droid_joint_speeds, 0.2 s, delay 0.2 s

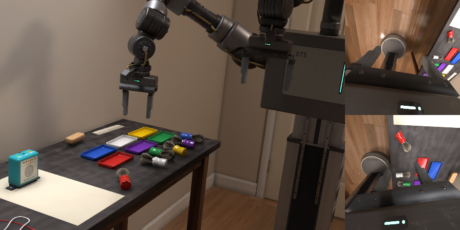R joints -36 131 19 108 -57 23 120, 459 -477 230, -1 0 -100, 26 -96 0, 64. L joints 142 -14 -116 82 -54 54 -167, 450 -86 391, 0 0 -100, 0 -100 0, 110. Torso joints 741. Camera 1731 254 622, -87 -42 -26, -45 89 9

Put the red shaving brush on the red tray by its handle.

[-0.39, 0.24, 0.03, -0.36, 0.26, 0.09, -0.67, 0.53, 0.00, 0.00, 0.00, 0.00, 0.00, 0.00, 0.00, 0.00, 0.000]
